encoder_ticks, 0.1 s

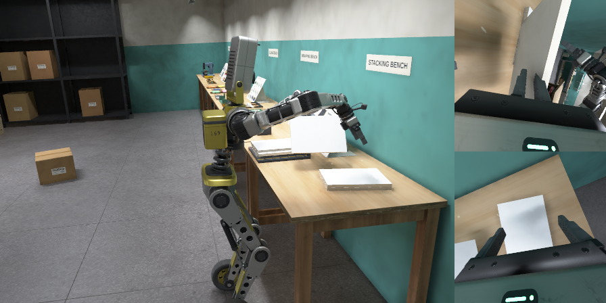R joints 116 26 -117 80 -94 69 -118, 611 -172 230, 48 -15 -86, -16 -98 9, 108. L joints 52 43 -24 94 98 -84 38, 510 170 247, 23 -78 -58, -7 -61 79, 16. Torso joints 403. Base. Camera -162 -1706 700, 9 95 -30, 99 -10 -4
3367,2342,720,2961,984,2836,711,108,2637,2538,1774,3120,3158,1091,2484,16,403,0,0,2048

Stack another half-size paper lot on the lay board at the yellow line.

3386,2347,709,2971,999,2834,710,108,2560,2624,1854,3190,3246,1071,2462,0,403,0,0,2048
